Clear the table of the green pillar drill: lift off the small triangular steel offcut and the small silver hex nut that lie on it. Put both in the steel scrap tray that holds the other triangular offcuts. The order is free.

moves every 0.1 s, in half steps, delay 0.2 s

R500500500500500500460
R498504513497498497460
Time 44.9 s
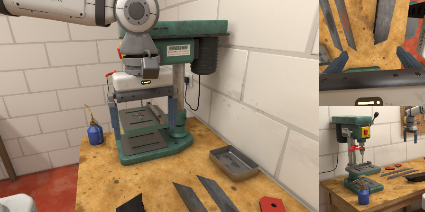C522 R490553340500600500405500469110e397487339

R493512529495492494460
R486520551491486489460
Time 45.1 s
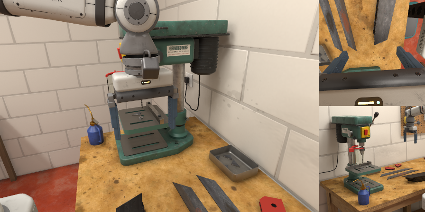C522 R490554341500600499405500469108e396487339

R483526567487482485460
R482532578487476482460
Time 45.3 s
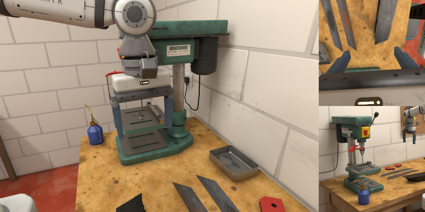C522 R489556345504600497407502465090e394487340

R482532584486472480460
R482532584488470479460
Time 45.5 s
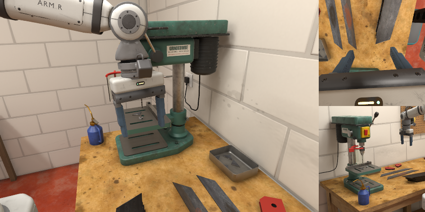C522 R487559353510599492410506457072e390486342

R482530584488470479465
R482530581489468481500
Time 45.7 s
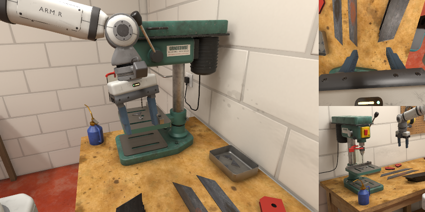C522 R485562362518598489415510448054e386485344

R484528580490468482500
R484528577490468482500
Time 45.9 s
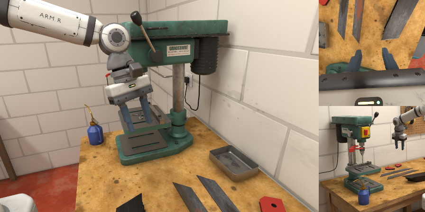C522 R484565370526596487422513438036e384485345

R482526575490466482500
R484524574491466484500
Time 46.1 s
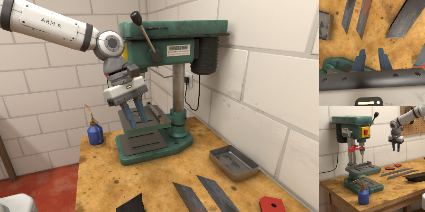C522 R482568378534593486431515429028e383485346

R484524574491466484500
R486524573493466485500
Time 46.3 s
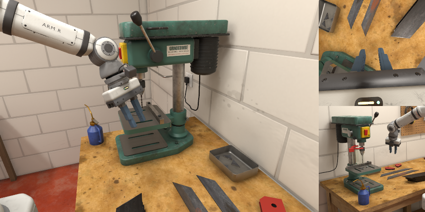C522 R481570384539591487438516423028e382485346

R484522571493464485500
R484520571493464485500
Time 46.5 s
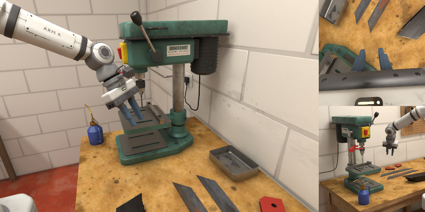C522 R479573393547588490451516414028e382485348

R483522570491464487500
R486522570491466487500
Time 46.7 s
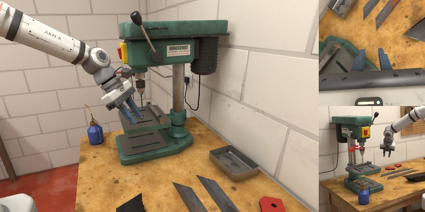C522 R478575400552585494463516408028e382485350

R486520570491464487500
R486518570492464488500
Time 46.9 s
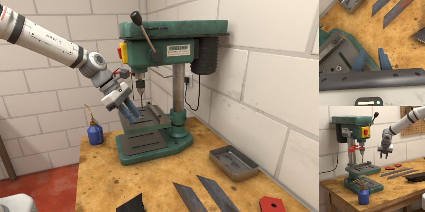C522 R476577407557582497476514404028e382485352

R486518570492464488500
R489518567492466488500
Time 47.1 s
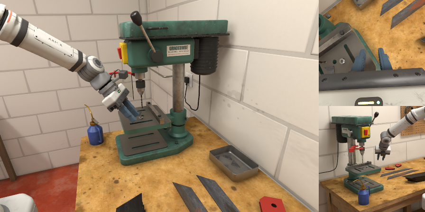C522 R475579413560580501485512402028e383485353

R489518564491466489500
R491516557491470489500
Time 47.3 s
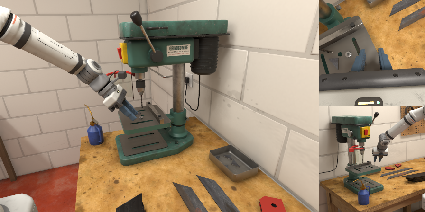C522 R474581421563577507501509400028e384486357

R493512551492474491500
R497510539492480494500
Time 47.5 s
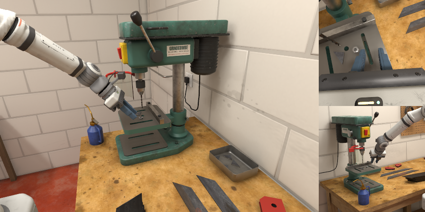C522 R473583427565575512512505401028e385487360

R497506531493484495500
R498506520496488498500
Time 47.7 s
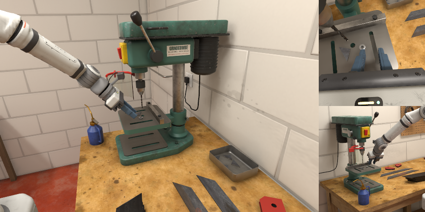C522 R472584432566574514520502402028e386488362

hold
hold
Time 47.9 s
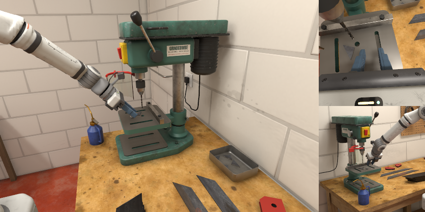C522 R472585434566574516524500403028e387488363

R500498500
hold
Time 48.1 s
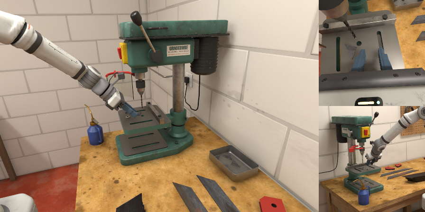C522 R472585434566574517525500403028e387488363

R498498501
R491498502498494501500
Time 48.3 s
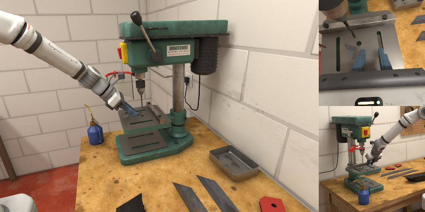C522 R472585434565574517525500403028e387488363

R483496504497488503500
R478494508495486504500
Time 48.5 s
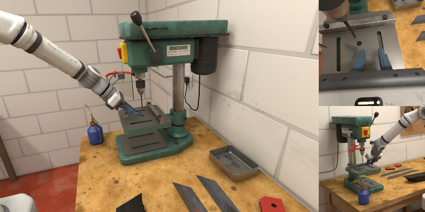C522 R472585435565574517525500403028e387488363

R478494511495484507500
R479496512495484510500
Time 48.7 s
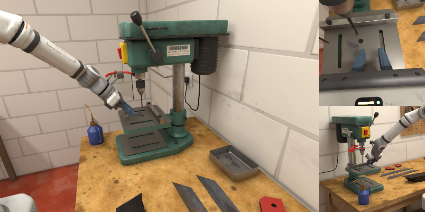C522 R469584435563575519531498405028e386488362

R482494513498486510500
R483494514499488508500
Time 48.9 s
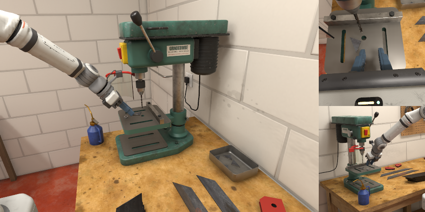C522 R468584436561577521535498406028e385487361

R486494514501490507500
R489496512500492506500
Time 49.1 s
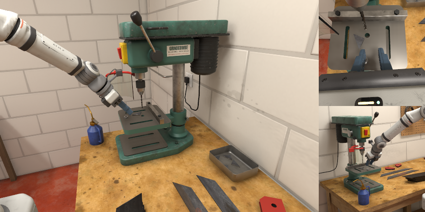C522 R465583438556579524540499408028e385487360

R492498509500494506500
hold
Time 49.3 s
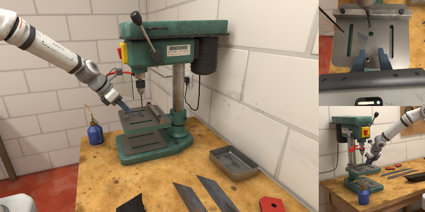C522 R464582439554580525543500410028e384487360

hold
hold
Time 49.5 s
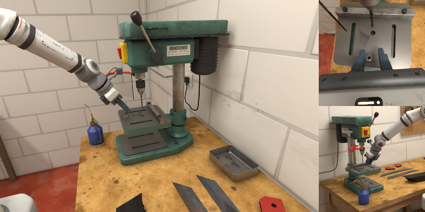C522 R464582440552581526544500410028e385487360

R498502501500494500500
R497506503498488501500
R495510504497482503500
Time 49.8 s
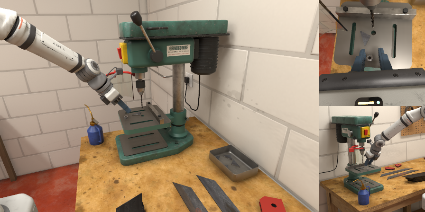C522 R464582440552581526544500410028e385487360

R494514505498478504500
R494514505498476504500
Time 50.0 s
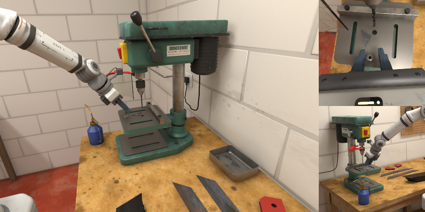C522 R463583440551582528549500413028e385487360

R494514505498478504500
R495512504497482503500
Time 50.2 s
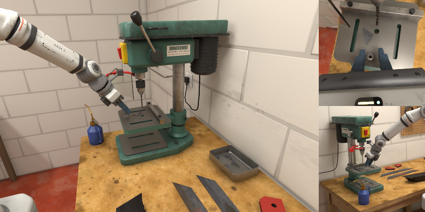C522 R463585441547583532556500417028e386487360

R497510503498486501500
R497510503498490501500
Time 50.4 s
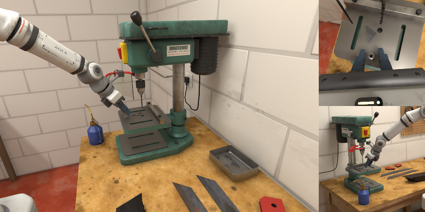C522 R462586441544583534561500420028e386487360

R497514500
R498516501
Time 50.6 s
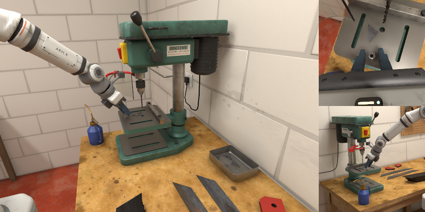C522 R462587442542584536565500424028e387487360

R500514500
R500510500
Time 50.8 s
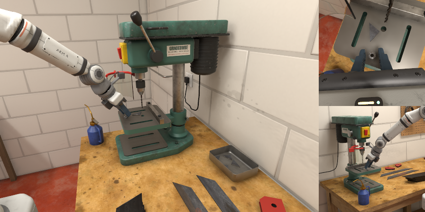C522 R462589442541584536566500425028e387488361

R500506497
R502504499
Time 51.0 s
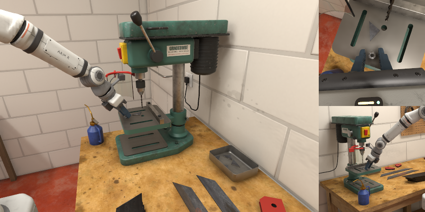C522 R462590442541584536566500425028e388488362

hold
R500500500
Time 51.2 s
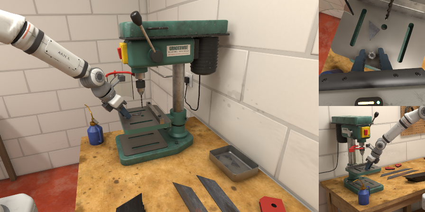C522 R462590442541584536566500425028e388488362

R500500500500500500472
hold
hold
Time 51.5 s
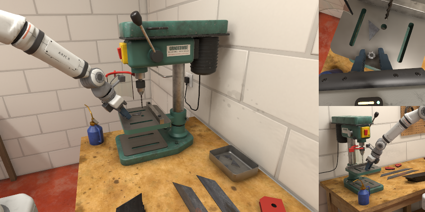C522 R462591442541584536566500425028e388488362

hold
hold
